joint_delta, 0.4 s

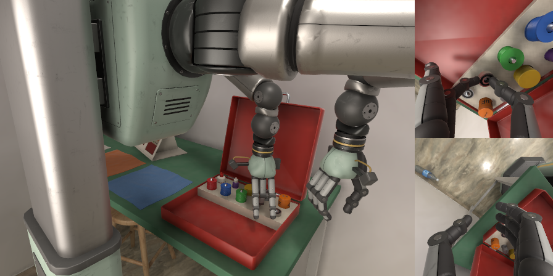R joints 89 78 -98 136 -84 -7 7, 338 -349 152, 0 0 -100, -77 64 0, 44, tips 0 -31 145, 23 30 146, 0 30 147, -23 30 146. L joints 90 -13 -115 92 -65 -1 59, 369 -129 64, 0 -1 -100, 71 71 0, 15, tips 0 18 143, 23 -88 141, 0 -14 144, -23 -88 141. Torso joints 772. Base. Camera -240 -490 481, 69 66 -31, 70 -72 2

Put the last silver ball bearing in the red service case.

R500499500497500501499500t500501500i500500500m500500500r500500500 L491499491490505496492485t500483494i500499499m500523490r500499499
